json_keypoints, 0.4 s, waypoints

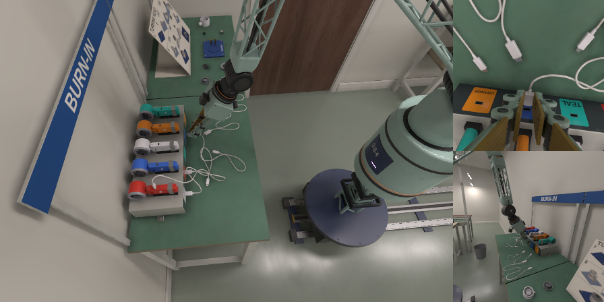R 856 -182 70, 53 0 -85, 0 100 0, 15. Base. Camera 762 433 892, -4 -52 -85, -100 8 -1
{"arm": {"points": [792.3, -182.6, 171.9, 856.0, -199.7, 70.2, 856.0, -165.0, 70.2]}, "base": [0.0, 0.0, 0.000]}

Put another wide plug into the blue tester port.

{"arm": {"points": [809.9, -180.9, 173.0, 873.5, -191.8, 71.3, 873.6, -171.4, 71.3]}}
